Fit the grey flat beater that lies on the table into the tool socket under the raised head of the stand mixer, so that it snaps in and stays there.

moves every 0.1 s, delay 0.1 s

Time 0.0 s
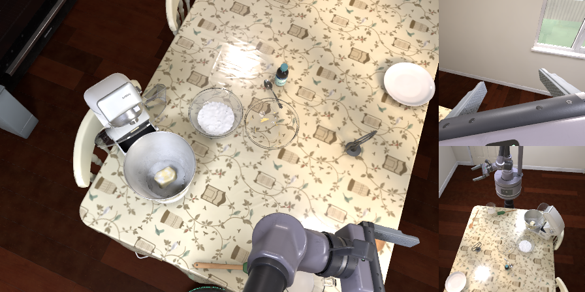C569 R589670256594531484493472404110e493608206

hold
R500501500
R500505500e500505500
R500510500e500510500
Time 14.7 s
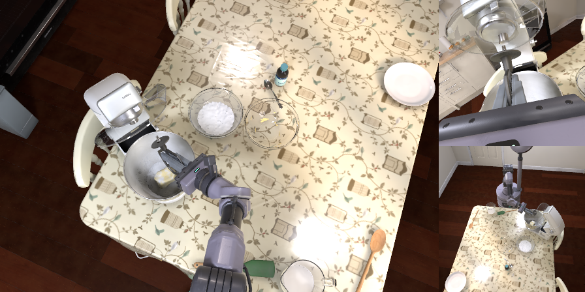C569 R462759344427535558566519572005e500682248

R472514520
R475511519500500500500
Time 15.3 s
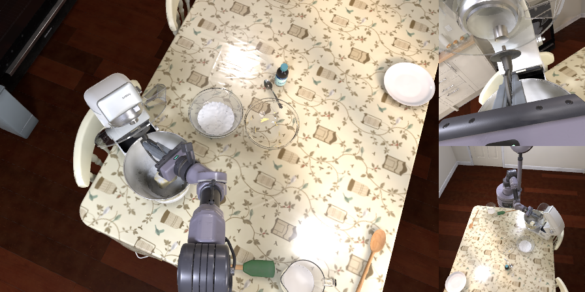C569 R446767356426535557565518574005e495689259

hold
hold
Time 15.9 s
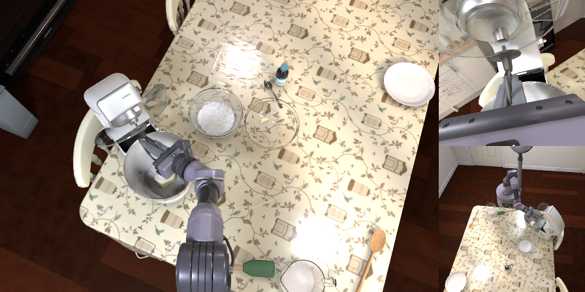C569 R444766357426535557565519574005e494689259

R497494504501500500500
R497494504
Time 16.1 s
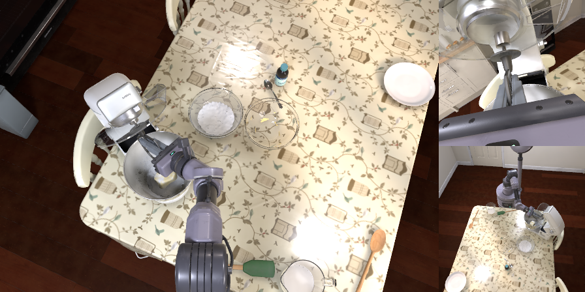C569 R444765358426535557565518574005e494689259

R497495504
R497495503
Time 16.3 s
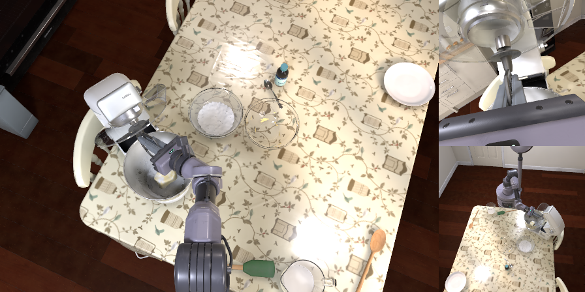C569 R443764359426534557565518574005e493689259

R497494504
R496493504
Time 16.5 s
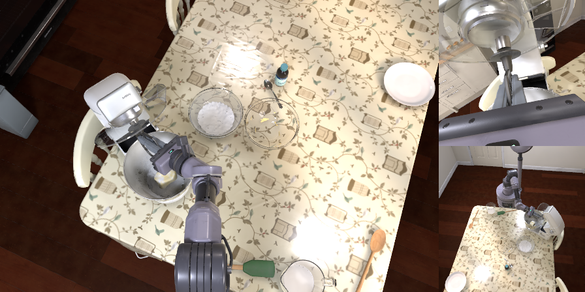C569 R443764359426534557565518574005e493689259

R496493505
hold
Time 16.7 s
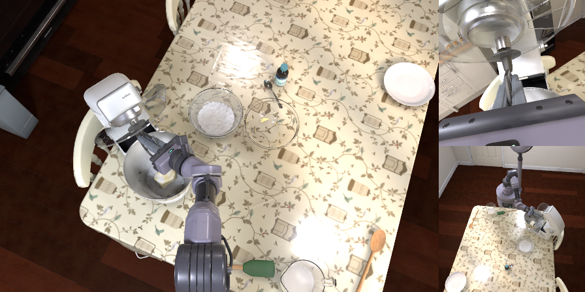C569 R443764359426535557565518574005e493689259

hold
hold
hold
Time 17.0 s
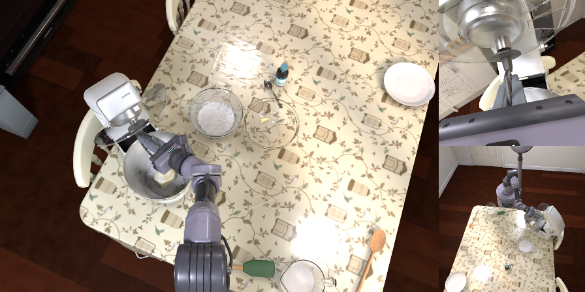C569 R443763359426535557565518574005e493689259

R496494505
hold
R496494504
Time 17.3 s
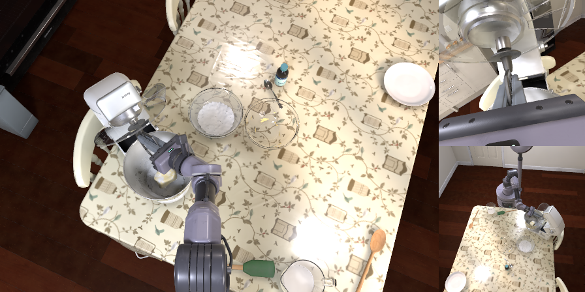C569 R443763359426535557565518574005e493689259

hold
hold
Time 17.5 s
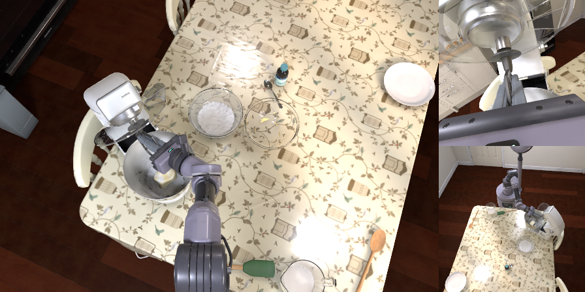C569 R443763359426535557565518574005e493689259

R496493505
hold
hold
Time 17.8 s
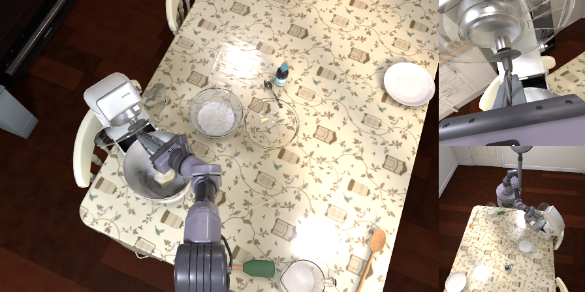C569 R443763359426535557565518574005e493689259

hold
R496493504
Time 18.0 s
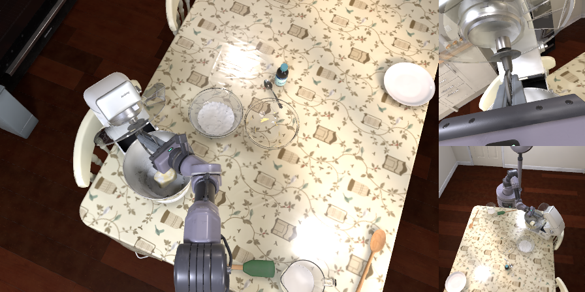C569 R443763360426535557565518574005e493689259

hold
R495493505
hold
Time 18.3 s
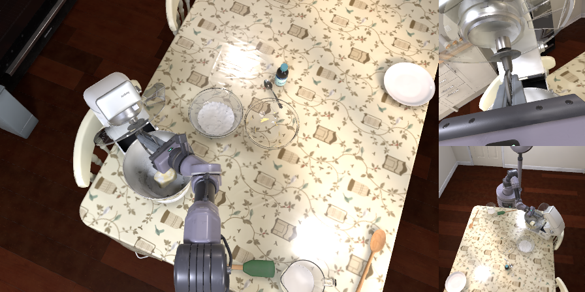C569 R442763360426536557565518574005e493689259

R496493504
hold
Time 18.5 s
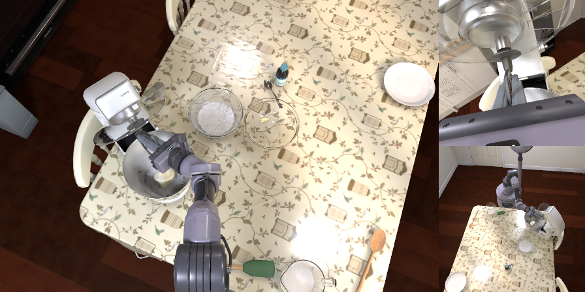C569 R442763360426535557565518574005e493689259

hold
R496493504
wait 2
R496494503
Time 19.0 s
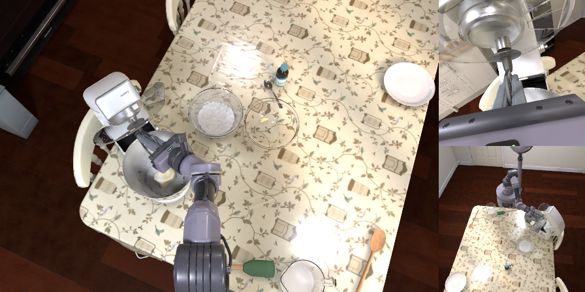C569 R442763360426536557565518574005e493689259

R497495502
R498496502
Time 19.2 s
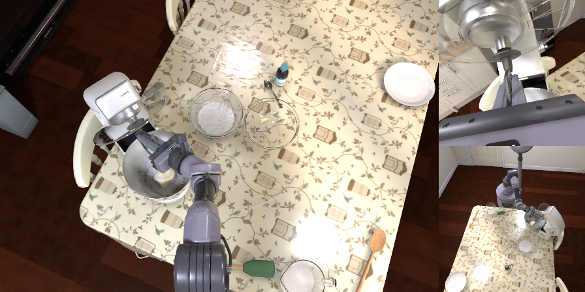C569 R442763360426535557565518574005e493689259

R498497501
R498498501
